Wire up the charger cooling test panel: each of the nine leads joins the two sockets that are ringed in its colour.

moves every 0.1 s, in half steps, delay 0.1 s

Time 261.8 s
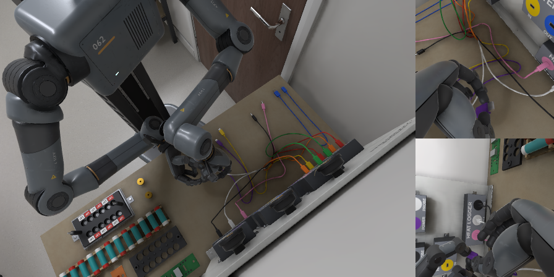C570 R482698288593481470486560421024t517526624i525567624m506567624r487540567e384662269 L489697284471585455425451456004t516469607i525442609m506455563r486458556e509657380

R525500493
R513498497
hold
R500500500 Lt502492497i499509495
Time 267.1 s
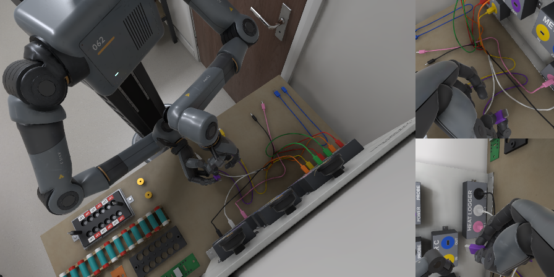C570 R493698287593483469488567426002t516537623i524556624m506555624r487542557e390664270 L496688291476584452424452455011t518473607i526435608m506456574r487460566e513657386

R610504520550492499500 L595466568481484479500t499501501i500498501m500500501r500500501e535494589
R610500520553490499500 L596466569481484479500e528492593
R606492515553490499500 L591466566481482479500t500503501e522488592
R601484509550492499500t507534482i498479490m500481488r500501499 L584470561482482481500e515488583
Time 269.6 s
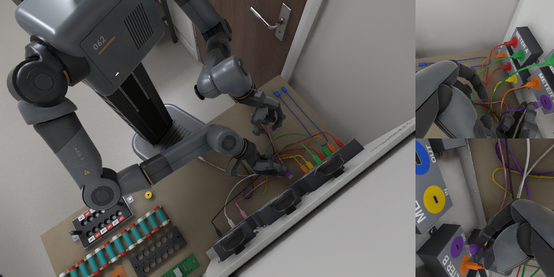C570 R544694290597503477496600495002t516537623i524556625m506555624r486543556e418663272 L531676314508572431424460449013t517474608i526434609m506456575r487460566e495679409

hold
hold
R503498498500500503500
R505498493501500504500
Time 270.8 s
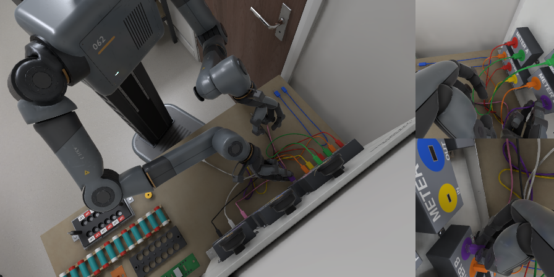C570 R547693286597508477491600496002t516537622i524556625m506555624r486543556e421660271 L531675314509572431424460449013t517474608i526434609m506456575r487460566e491681407

hold
hold
R512494480t508541475i498476488m500477486
R519492472t509545472i498474487m500475485
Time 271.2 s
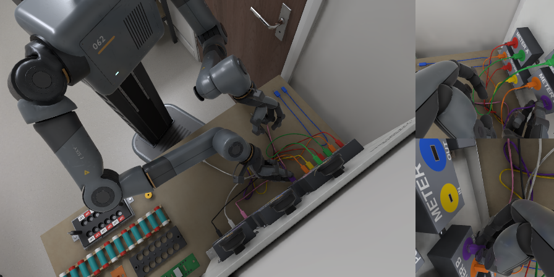C570 R547693286597508478491600497002t516537622i524556625m506555624r486543556e421660271 L531675314509572431424460448013t517474608i526434609m506456575r487460566e491681407

R520492471t509545471
R519492472i498473486m500475484
R514494482t510545471m500474484
R507498492
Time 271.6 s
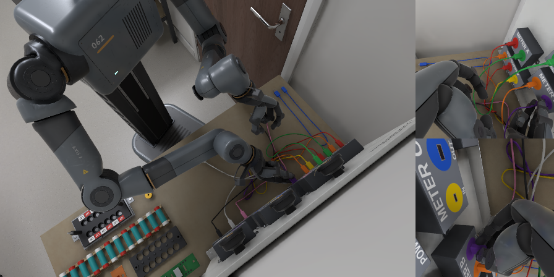C570 R548693285597508478491600497001t515538622i524557625m506556625r486543556e422659270 L530675315509572431424460449013t517474608i526434609m506456575r487460566e491681407

R503500500
R499502506
R499502506
hold
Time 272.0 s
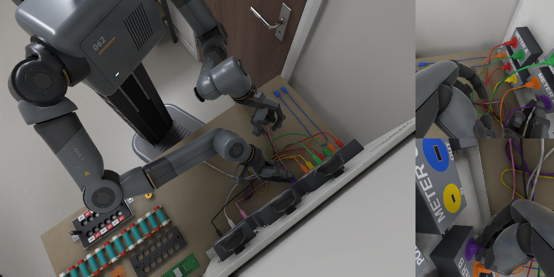C570 R548693285597508477491600496001t516537622i524556625m506555625r486543556e422660271 L531676314509572431424460449013t517474608i526434609m506456575r487460566e491681407

hold
Rt508542474i498476488m500477486r500499501
R501500504t504524489i499489495m500491494r500498504
Rt501499499i501505499m500506499r500498507 L500500503
Rt501489501i501511500m500512500r500500507
R500502503t500487501i501511500m500512500r500500506
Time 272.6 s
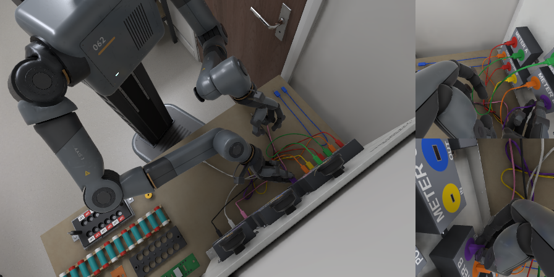C570 R548693285597507477492600496004t516537622i524558625m506557624r487541560e422660271 L531676314509572431424460449013t517474608i526434609m506456575r487460566e491681407

Rt500488502m500508501r500499504 L500498500
R499500498t500496500i500502500m500502500
Rt500501500i500499500 L499500498
hold
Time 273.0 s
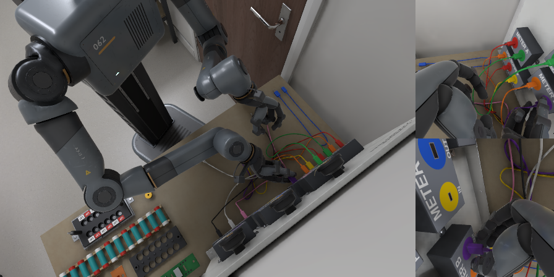C570 R548694286597507477492600496027t517524624i525568625m506568624r487540566e422660271 L531675314509572431424460448013t517474608i526434609m506456575r487460566e491681407

R499498498 L500500500
R496498498
R489500499
R474498503
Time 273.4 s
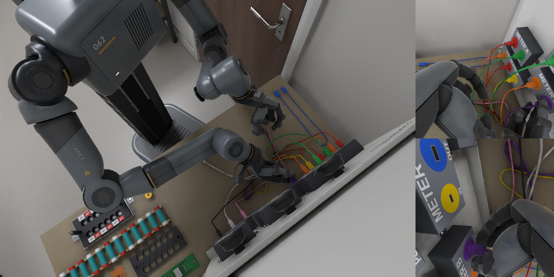C570 R547693285597507477492600496024t517526624i525567625m506567624r487540567e421660271 L531676314509572431424460448013t517474608i526434609m506456575r487460566e491681407

R455496510
R440494514499498498500
R430496515500492497500
R430502512501478489500
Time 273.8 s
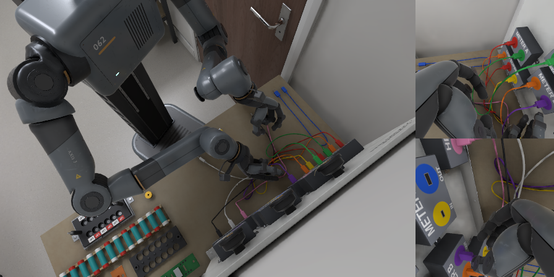C570 R536693287597507478492600496024t517527624i525567625m506567624r487540567e414660268 L531676314509572431424460449013t517474608i526434609m506456575r487460566e491681407

R435510508501456479500
R440516504500442472500 L497502500
R446518502501434469500 L494504502502500499500
R457516504500442472500 L483518511506502498500
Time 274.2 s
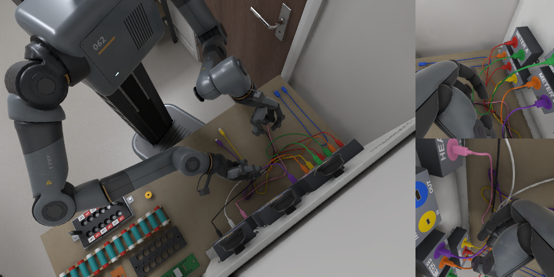C570 R523695290599491511510599497024t517527624i525567625m506567624r487540567e393656263 L530676314509572431424460449013t517474608i526434609m506456575r487460566e491681407

R473512501499460480500 L466538525513504497500
R486506501500478490500 L445558541519506495500
L429574549525506493500
L420582553528508490500
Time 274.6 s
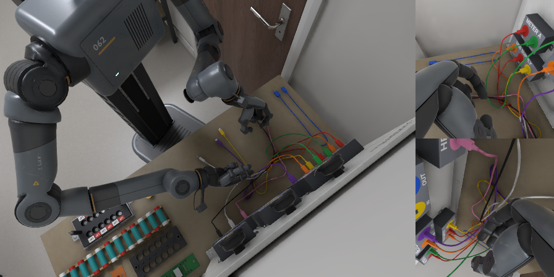C570 R517696291591479536522598501024t517527624i525567625m506567624r487540567e385654263 L521686321509579440421469447013t517474608i526434609m506456575r487460566e487683413

L417584553529508492500e474506554
L419586552528508493500e477502549
L421586552528508493500e462508543
L429584546525508493500e430514535
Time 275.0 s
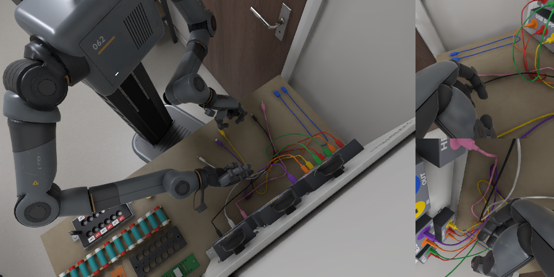C570 R517696291591479536522598501024t517527624i525567625m506567624r487540567e385653263 L504705333512589457416485447013t517474608i526434609m506456575r487460566e481685424

R500500500 L443578535519506495500e411514527
L462562523512504498500e428508519
L485542510
L497524502503500500500
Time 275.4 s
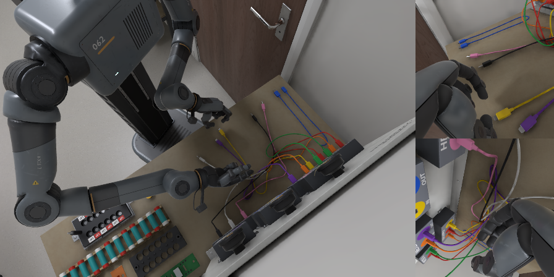C570 R517696291591479536522598501024t517527624i525567625m506567624r487540567e385653263 L493720340513594468414495449013t517474608i526434609m506456575r487460566e466687430

hold
hold
hold
hold
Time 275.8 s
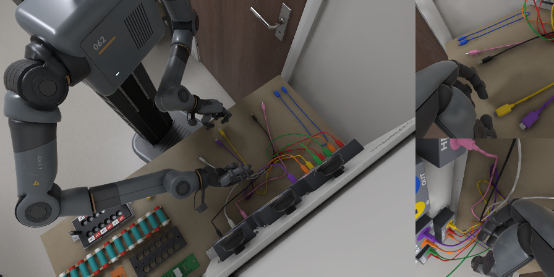C570 R517696291591479536522598501024t517527624i525567625m506567624r487540567e385653263 L493722340513594469414495449013t517474608i526434609m506456575r487460566e465688431

hold
L505508493
L507518489500498500500
L508526484
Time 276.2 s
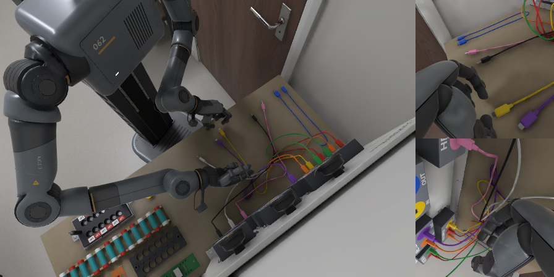C570 R517696291591479536522598501024t517527624i525567625m506567624r487540567e385653263 L494723339513594469414495449013t517474608i526434609m506456575r487460566e465688430

L508532481500498500500
L507532487
L503528495
L502518499
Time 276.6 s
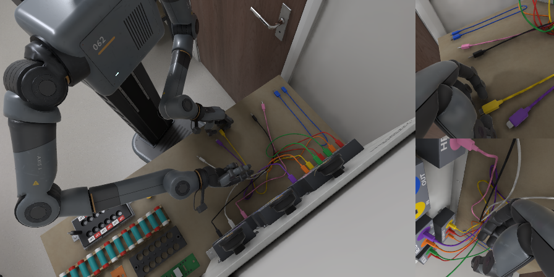C570 R517696291591479536522598501024t517527624i525567625m506567624r487540567e385653263 L495730336514594469415495447013t517474608i526434609m506456575r487460566e465688427

L500510500
L498506501
hold
hold
hold
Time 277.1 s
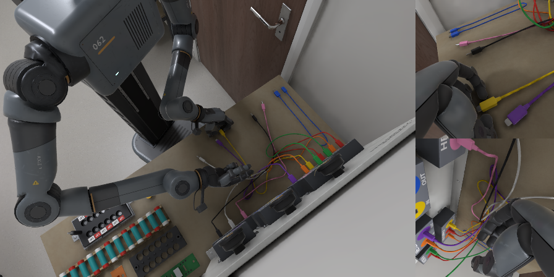C570 R517696291591479536522598501024t517527624i525567625m506567624r487540567e385653263 L495732336514594469415495447012t518474607i526433609m506456575r487460566e465688427

hold
Lt499501501
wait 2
Lt499496501i499505500
hold
Li500505500
L501504502t500497500i500505500
Li500505500
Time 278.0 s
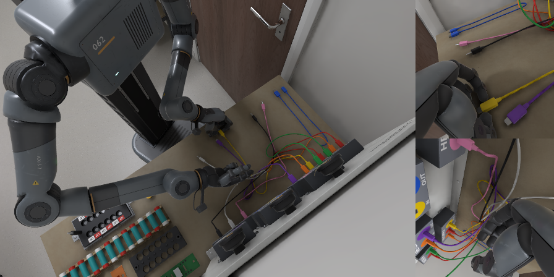C570 R517696291591479536522598501024t517527624i525567625m506567624r487540567e385653263 L495731336514594469415495448007t518471607i525438609m506456575r487460566e465688427

Li500505500
Lt500501500i500501499
Lt500497498i500504497m500500498r500500498
Lt500492497i499507495m500500497r500500497
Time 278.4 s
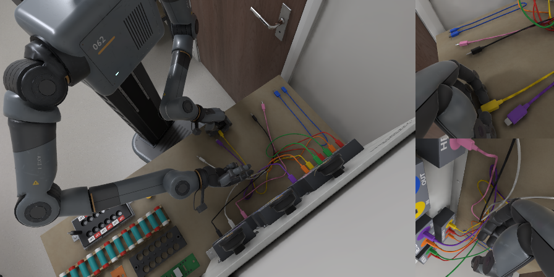C570 R517696291591479536522598501024t517527624i525567625m506567624r487540567e385653263 L495732336514594469415495448004t518470607i525442609m506456575r487460566e465688427

Lt500491497i499508495m500500497
Lt501491498i499509496m500500497r500500497
Lm500500497r500500497
Lt502491498m500500497
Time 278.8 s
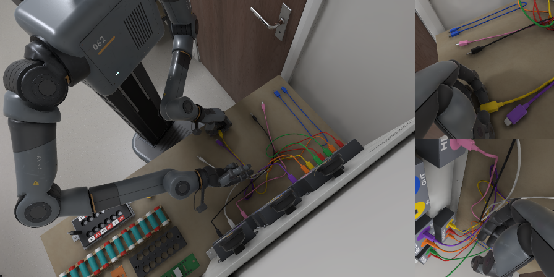C570 R517696291591479536522598501024t517527624i525567625m506567624r487540567e385653263 L495732336514594469415495447001t517468606i525444608m506456571r487460563e465688427

Lt502491497i499510495m500500497r500500497
Lm500500497
hold
L500500500i499510494m500500497r500499498
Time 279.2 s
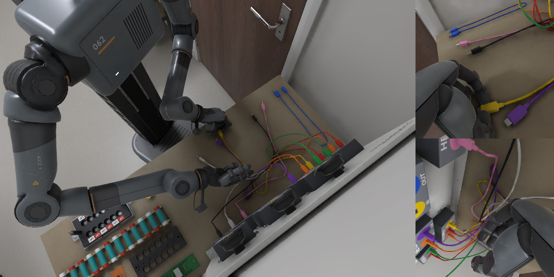C570 R517696291591479536522598501024t517527624i525567625m506567624r487540567e385653263 L495732336514594469415495447001t517467606i525444609m506456567r487460560e465688427

L500494500
L500482500
L500464500t502494498i499507496m500499498r500499499
L503454495501506502500t502497499i500505497r500499499e515498496
